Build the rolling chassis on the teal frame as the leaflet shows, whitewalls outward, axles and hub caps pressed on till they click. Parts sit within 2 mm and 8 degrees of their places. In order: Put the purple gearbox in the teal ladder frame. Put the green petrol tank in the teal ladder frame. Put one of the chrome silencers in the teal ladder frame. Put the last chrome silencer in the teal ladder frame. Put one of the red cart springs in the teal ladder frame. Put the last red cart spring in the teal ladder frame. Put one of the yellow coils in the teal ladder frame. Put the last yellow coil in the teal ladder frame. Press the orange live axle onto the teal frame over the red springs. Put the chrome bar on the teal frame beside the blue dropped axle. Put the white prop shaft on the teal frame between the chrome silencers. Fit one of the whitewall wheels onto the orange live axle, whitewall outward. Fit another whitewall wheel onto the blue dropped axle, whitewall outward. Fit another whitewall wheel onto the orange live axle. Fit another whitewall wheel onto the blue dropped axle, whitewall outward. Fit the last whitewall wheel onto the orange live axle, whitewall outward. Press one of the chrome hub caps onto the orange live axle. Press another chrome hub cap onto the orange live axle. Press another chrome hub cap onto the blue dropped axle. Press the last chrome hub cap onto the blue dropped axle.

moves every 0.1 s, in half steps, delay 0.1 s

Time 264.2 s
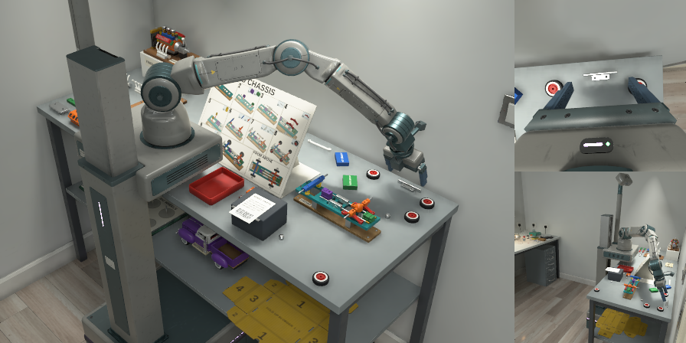C534 R621769641530590531572500430104e529676647

R513504513502500496500
R506500504
hold
hold
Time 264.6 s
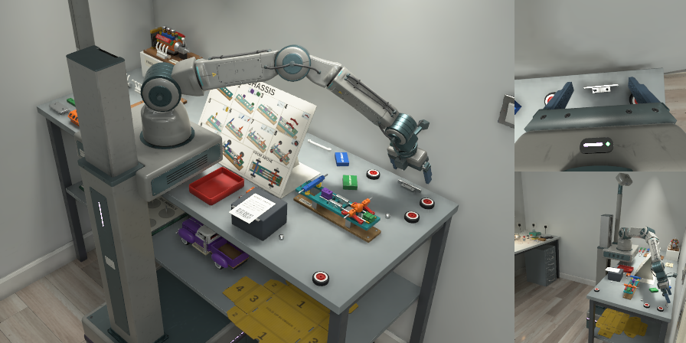C534 R624769643532589533572500430104e529677647

hold
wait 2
R500508502504500496500
R500516502511500491500
R500524500515500487500
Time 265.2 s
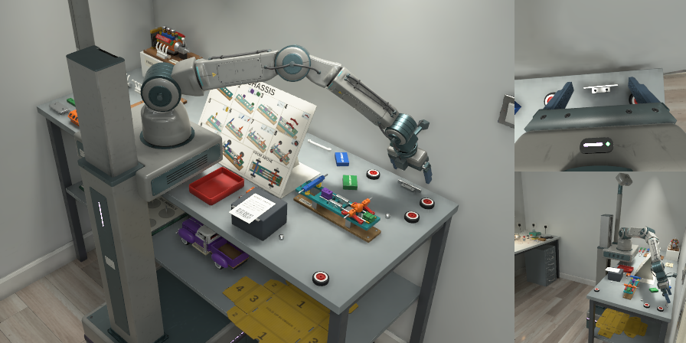C534 R624771644534588534572500430104e529677645

R500528502517498483500e500510470
R500532502515498485500
R500534502513500489500
R500528500
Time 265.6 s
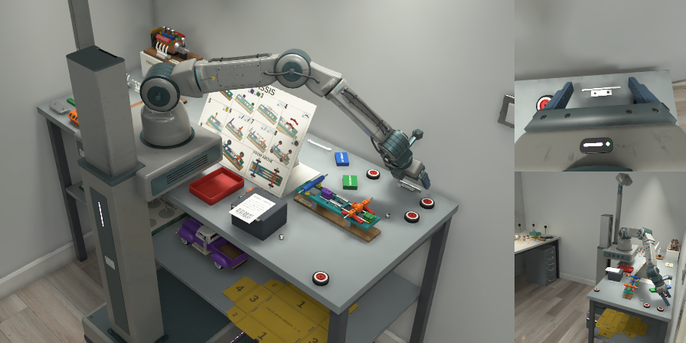C534 R624778644543579545572500431104e529681639

R500522502504500496500
R500512502
R500504500500500500500
hold
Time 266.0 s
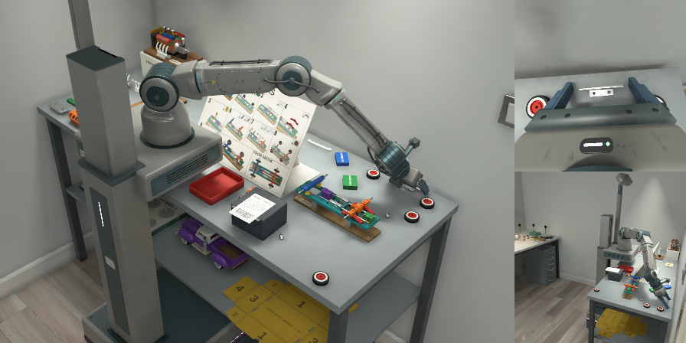C534 R623780644544577546572500431104e529683638

R500500500498500500473
hold
hold
hold
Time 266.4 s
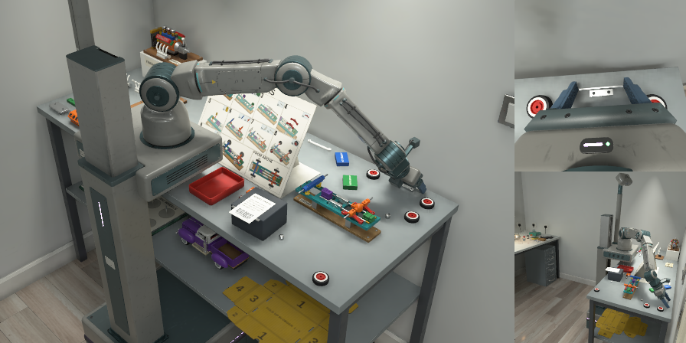C534 R623780644544577546572500431083e529683638

hold
R500502500500500500493
hold
R500502500500500500504
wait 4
R500482500
R498460500
R490430499498494500500
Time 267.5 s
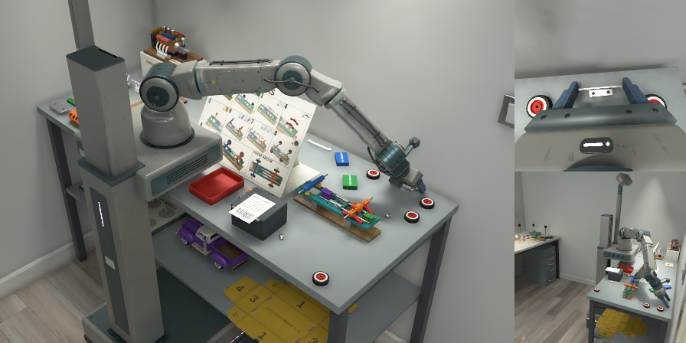C534 R624778644544577546572500431083e529679638

R478416497496488502500
R468398496494484504500
R454392495492478504500
R430400492490464503500
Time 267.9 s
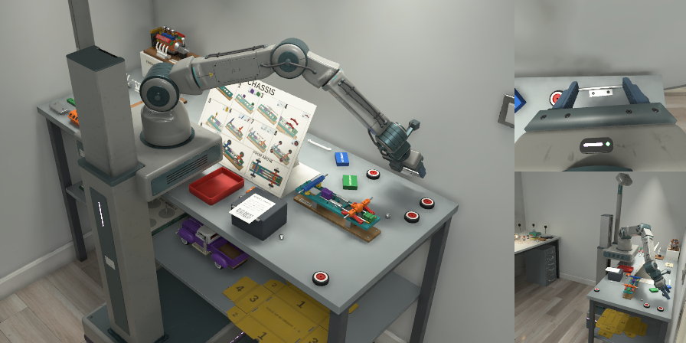C534 R617757643538580547579498439083e524663640

R405420489490452505500
R385450485488442507500
R373476485487434509500
R365492482491430510500
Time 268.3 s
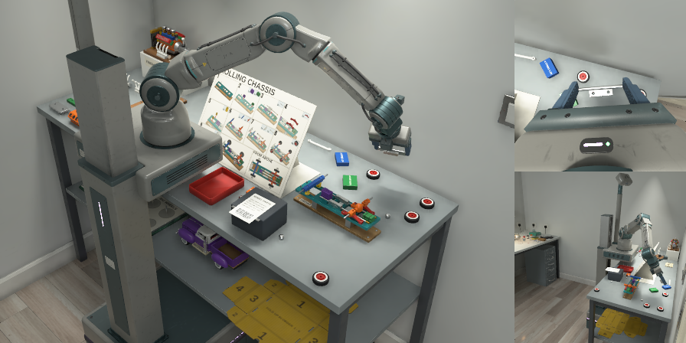C534 R595745640515585550597498474083e516648640

R363498480496428508500
R361500480500428508500
R363502482506428508500
R363510482510430509500
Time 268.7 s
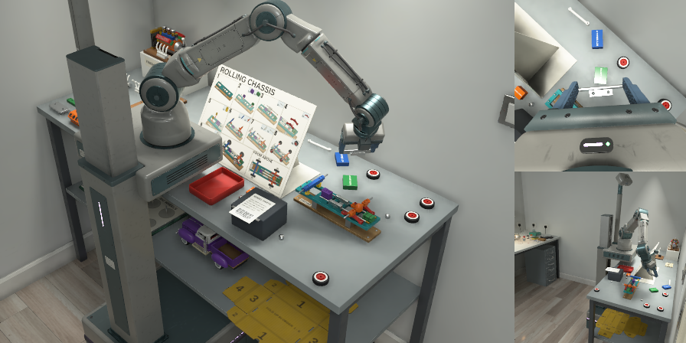C534 R570744636489586550598502518083e511641638

R369522480514432509500
R383544483514440509500
R403564486514450507500
R430574490512464505500
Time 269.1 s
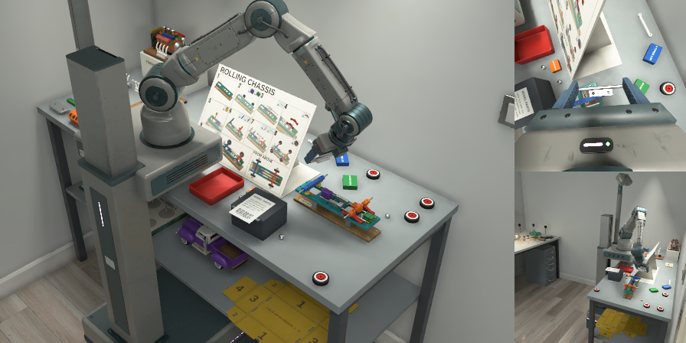C534 R545750632462580547580503560083e511642634

R454568493508476504500
R476554495504486502500
R490538497
R496518500
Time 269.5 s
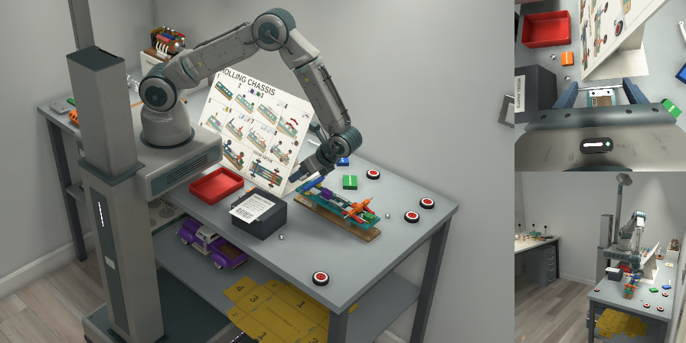C534 R536763631453576544570501572083e516649632

hold
hold
R500500500
hold
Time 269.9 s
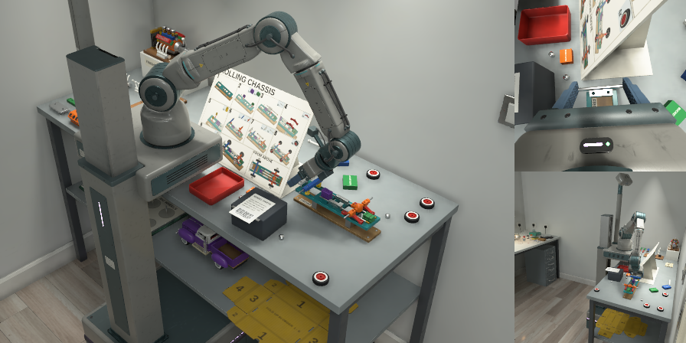C534 R536764631453577544570501572083e516649632

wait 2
R502504500
R502508500500498500500
R502510500
R500510500
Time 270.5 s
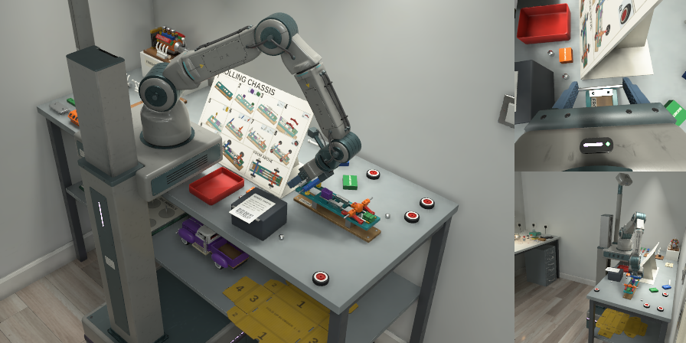C534 R536766631453577544569501572083e516650632

R498512500
R500514500
hold
hold
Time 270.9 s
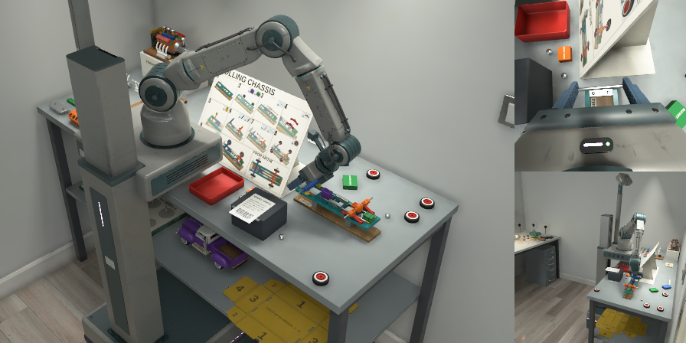C534 R536767631453576544569501572083e517651632

hold
hold
hold
R500504500498500500512
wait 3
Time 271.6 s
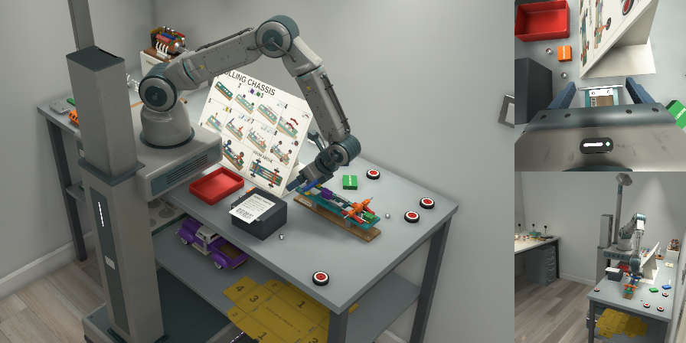C534 R536768631453577544569502572095e517652632

hold
hold
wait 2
R500480500
R504460502
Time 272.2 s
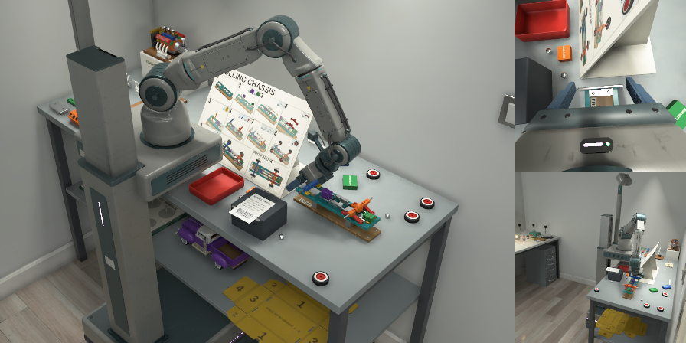C534 R536767631453577544569502572095e517651632

R519442511498500496500
R541436524494500494510
R566434538491500489500
R581436551487498485500
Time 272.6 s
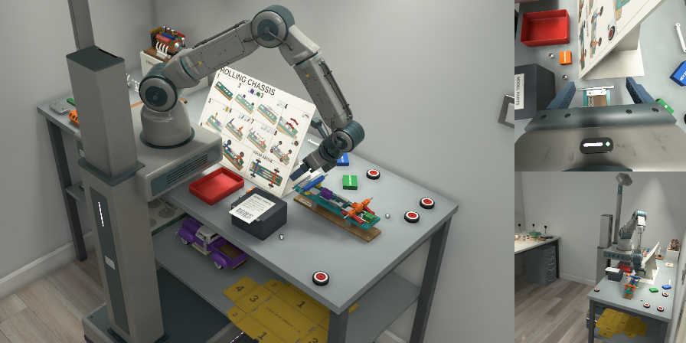C534 R542755634455579541569501572105e513643637

R584444567483498483500
R577454583481498479500
R563472598479498477500
R546486607477498475500
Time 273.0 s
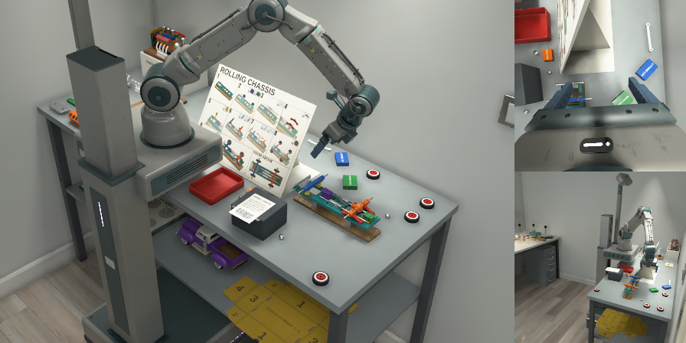C534 R559744649467589530568501573105e509637651

R530504614476498473500
R514520613476498473500
R494542606479498477500
R476560597481498479500
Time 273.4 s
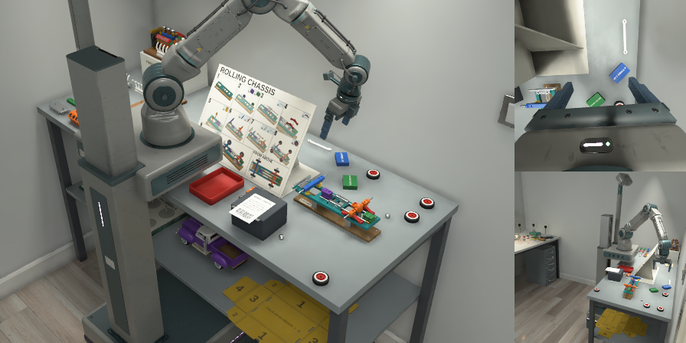C534 R564746673484598514567501574105e503633669

R463574582485498483500
R456578568487498485500
R457572552491500489500
R464560542492500492500
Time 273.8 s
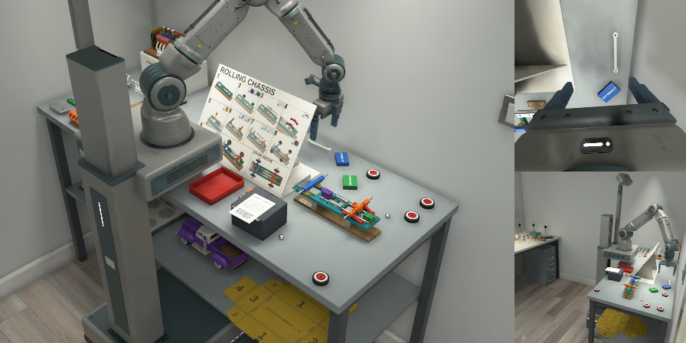C534 R556762689496600503566501575105e501636683

R474542531494500494500
R483528521
R491514510498500498500
hold
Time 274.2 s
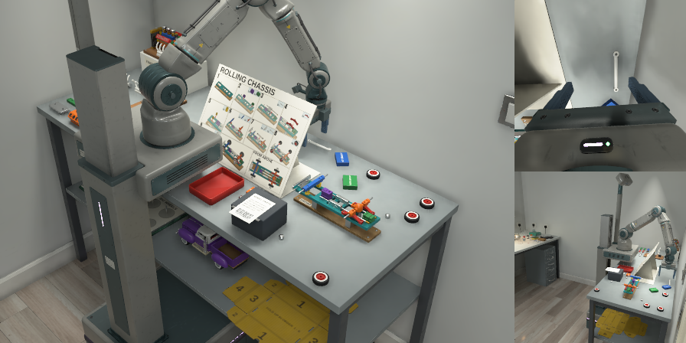C534 R550770695500600499566501575105e500638689

hold
hold
hold
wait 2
R500516498
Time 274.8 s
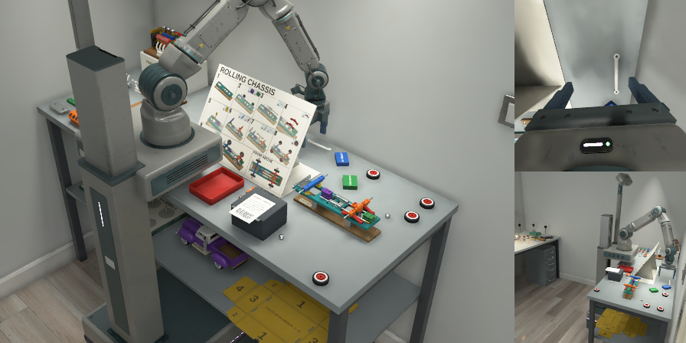C534 R550770695500600499566501575105e500638689

R500532496
R500542494
R500540494
R500534496
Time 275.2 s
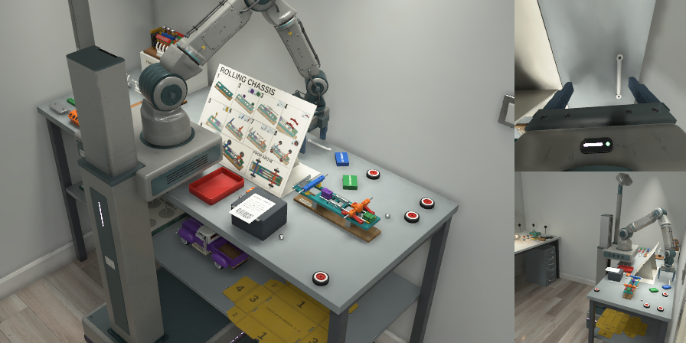C534 R551778694500600499566501575105e504643689

R500526500
hold
hold
R498500498
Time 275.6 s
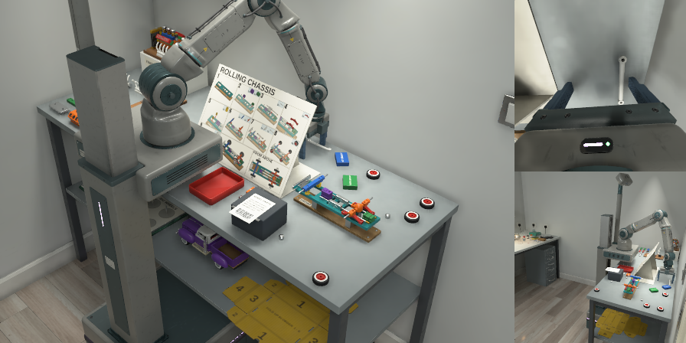C534 R551781694500600499566501575105e506645690

R498500498500498500460
R500500500500498500460
R500500500500500500460
R500500500500500500460
